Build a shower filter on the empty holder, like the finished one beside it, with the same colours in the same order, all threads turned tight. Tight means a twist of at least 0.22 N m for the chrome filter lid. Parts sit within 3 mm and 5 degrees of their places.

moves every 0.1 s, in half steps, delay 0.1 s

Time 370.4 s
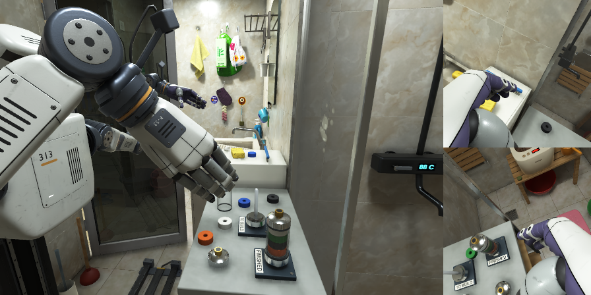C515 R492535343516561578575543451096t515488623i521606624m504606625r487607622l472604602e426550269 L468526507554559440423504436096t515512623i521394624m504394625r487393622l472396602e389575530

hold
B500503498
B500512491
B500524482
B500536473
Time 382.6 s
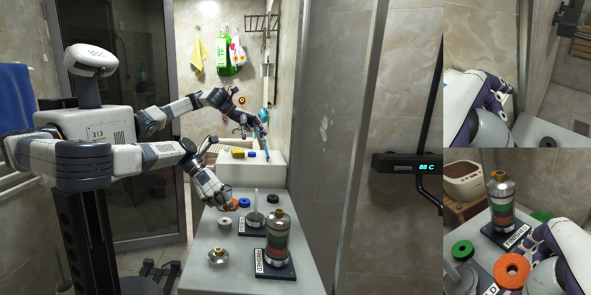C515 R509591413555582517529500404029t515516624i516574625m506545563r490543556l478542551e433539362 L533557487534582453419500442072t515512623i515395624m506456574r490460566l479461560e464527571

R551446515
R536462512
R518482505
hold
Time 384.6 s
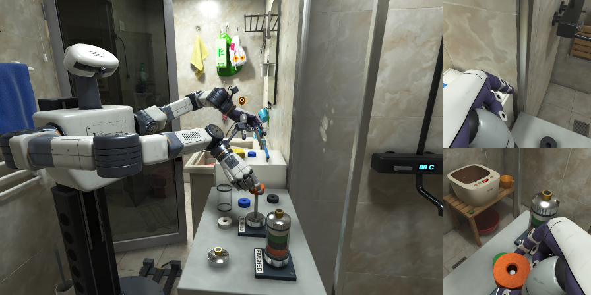C515 R526590423554582516529500404029t516516625i515574625m506545563r490543556l478542551e441545376 L533557487534582453419500442072t515512623i515395624m506456574r490460566l479461560e464527571

R500588500e499574501
R500586500
R500564500
R500538500
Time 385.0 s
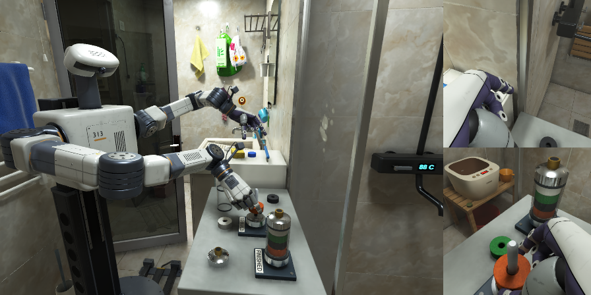C515 R527606423554582516529500404029t515516624i515574625m506545563r490543556l478542551e440557377 L533557487534582453419500442072t515512623i515395624m506456574r490460566l479461560e464527571

R497518500
hold
R500500500
hold
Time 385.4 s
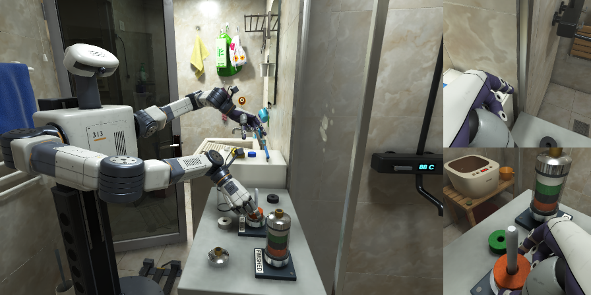C515 R526609423554582516529500404029t515516624i515574625m506545563r490543556l478542551e440558377 L533557487534582453419500442072t515512623i515395624m506456574r490460566l479461560e464527571

hold
hold
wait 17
Rt500516497i503483496
hold
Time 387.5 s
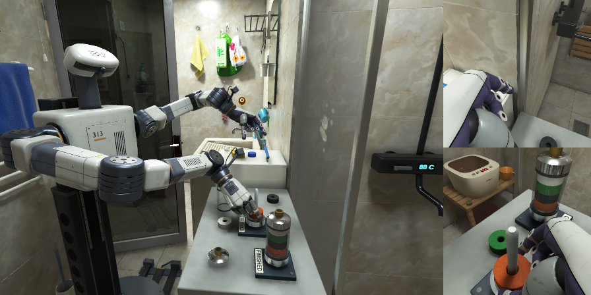C515 R526608423554582516529500404029t515516624i515574625m506545563r490543556l478542551e440558377 L533557487534582453419500442072t515512623i515395624m506456574r490460566l479461560e464527571

hold
hold
hold
hold
hold
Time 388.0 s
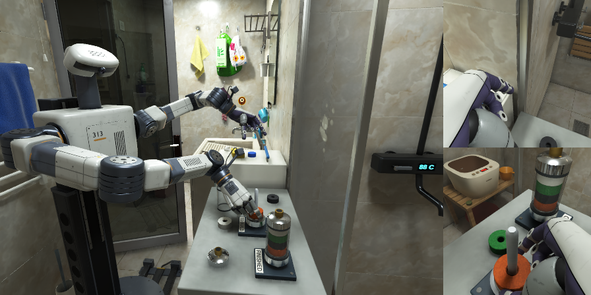C515 R526608423554582516529500404029t513516624i516574625m506545563r490543556l478542551e440558377 L533557487534582453419500442072t515512623i515395624m506456574r490460566l479461560e464527571

hold
Rt503517498i501484497
hold
hold
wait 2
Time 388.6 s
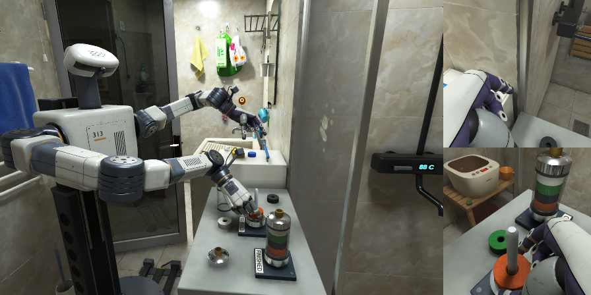C515 R527608423554582516529500404029t515516624i516574625m506545563r490543556l478542551e440558377 L533557487534582453419500442072t515512623i515395624m506456574r490460566l479461560e464527571

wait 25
Rt503516497
hold
hold
hold
hold
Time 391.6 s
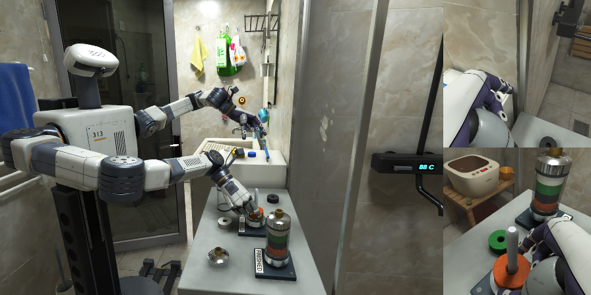C515 R527608423554582516529500404029t516516624i516574625m506545563r490543556l478542551e440558377 L533557487534582453419500442072t515512623i515395624m506456574r490460566l479461560e464527571

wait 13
Rt500516497i501483496
hold
hold
hold
hold
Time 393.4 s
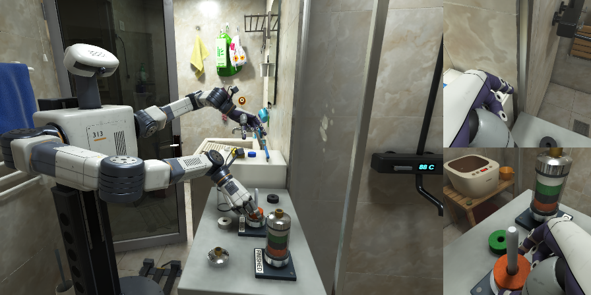C515 R527608423554582516529500404029t515516624i515574625m506545563r490543556l478542551e440558377 L533557487534582453419500442072t515512623i515395624m506456574r490460566l479461560e464527571

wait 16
L500500503
L501500507500498500500
L503500511
L502498517500496500500e491498505
L504498521501494499500e488496508
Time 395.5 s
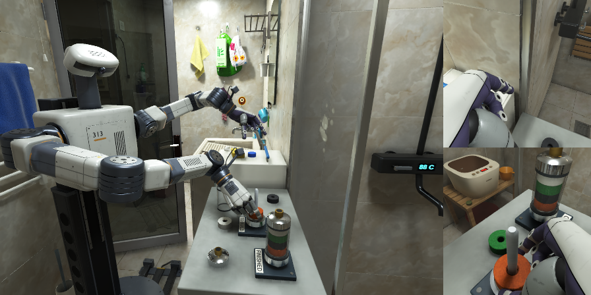C515 R527609423554582516529500404029t515516624i515574625m506545563r490543556l478542551e440558377 L534557489534582454420500441072t515512623i515395624m506456574r490460566l479461560e463527572

L505496526501494499500e487498510
L504500530501492499500e486500511
L505500534500492500500e483502514
L503500535499492499500e483508514
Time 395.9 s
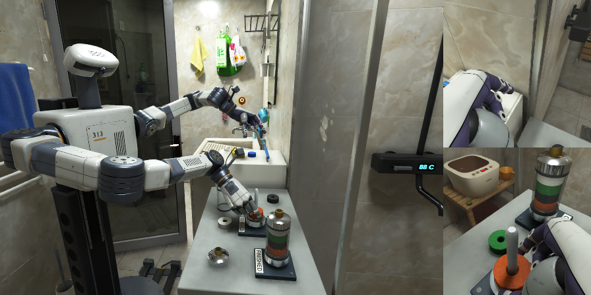C515 R527608423554582516529500404029t515516624i515574625m506545563r490543556l478542551e440558377 L535557496537582456423501437072t515512623i515395624m506456574r490460566l479461560e460527574

L503502538499490499500e481508515
L502504540500490500500e481510515
L502506540499490501500e481512515
L503508538499490501500e484518515
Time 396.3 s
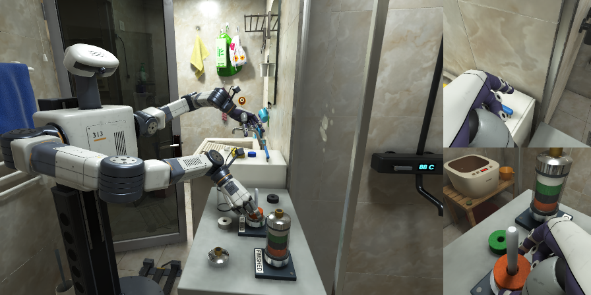C515 R526609423554582516529500404029t515516624i515574625m506545563r490543556l478542551e440558377 L535557504540581458427501432072t515512623i515395624m506456574r490460566l479461560e456530578

R500500500 L502510537497490500500e483520517
L502512534497492500500e483518514
L501514530496492501500e486518511
L499516525497492503500e491524508
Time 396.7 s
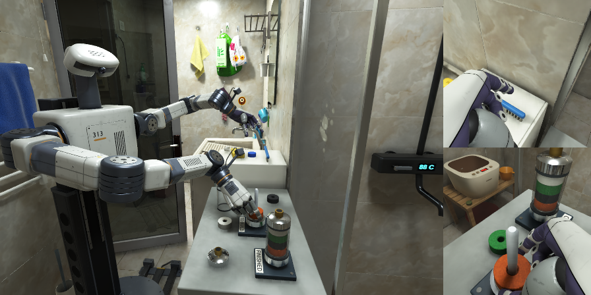C515 R526609423554582516529500404029t515516624i515574625m506545563r490543556l478542551e440558377 L536560511542581459432499427072t515512623i515395624m506456574r490460566l479461560e452534581

L500518520496494504500e494530508
L500520514494496503500e494526506
L500520508494496503500e497526506
L499522501e504530502
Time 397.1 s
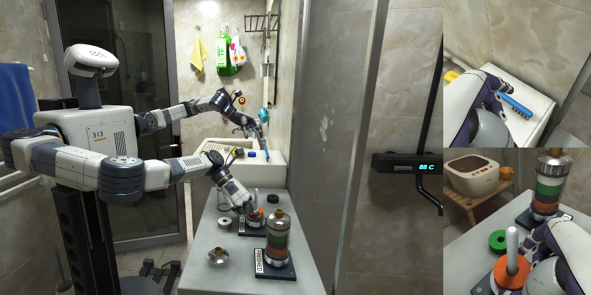C515 R526608423554582516529500404029t515516624i515574625m506545563r490543556l478542551e440558377 L536564514542580457434494425072t515512623i515395624m506456574r490460566l479461560e451540582

L499520496497500503500e508528500
L500520489497502503500e509528497
L502518484497502503500e510528496
Re501498499 L502518479497504503500e514524492
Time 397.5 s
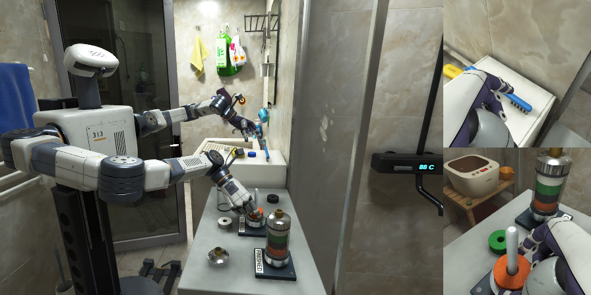C515 R526608423554582516529500404029t515516624i515574625m506545563r490543556l478542551e440558377 L536568512540580455434492425072t515512623i515395624m506456574r490460566l479461560e453546581

Re501498499 L501514475499506501500e516520490
Re501498499 L502508470499506501500e519516488
L501508469500506500500e524514488
L502504468501506499500e523508486
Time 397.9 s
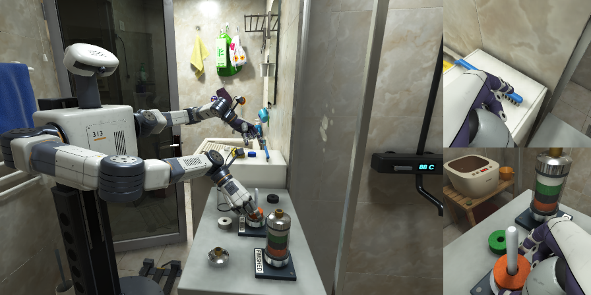C515 R526609423554582516529500404029t515516624i515574625m506545563r490543556l478542551e440558377 L536570506538580453431490428072t515512623i515395624m506456574r490460566l479461560e457549579

L501504466501508499500e523506486
L501500469503508500500e523500486
Re501502501 L499498470504506499500e520498486
L501496472503506497500e520496486
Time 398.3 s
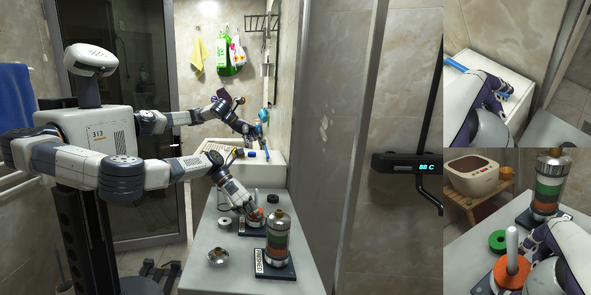C515 R526609423554582516529500404029t515516624i515574625m506545563r490543556l478542551e440557377 L536570500536580453427492432072t515512623i515395624m506456574r490460566l479461560e461550576

L501496472503506497500e519494488
L501494477504506499500e519492488
L500492480506506497500e516492490
L499494482e516492490
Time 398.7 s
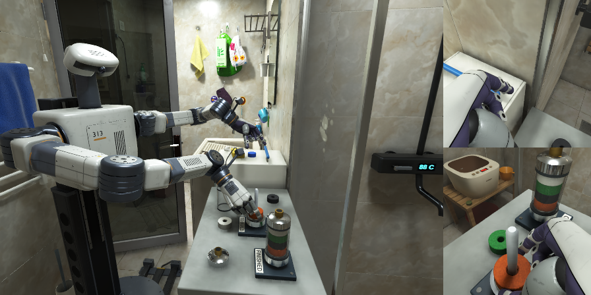C515 R526609423554582516529500404029t515516624i515574625m506545563r490543556l478542551e440558377 L536569494535581454424496435072t515512623i515395624m506456574r490460566l479461560e465548573

L500494483503504497500e513492493
L500494486503504497500e510492493
Rt500517498e501498501 L500496489503502497500e507490493
L499496493504502499500
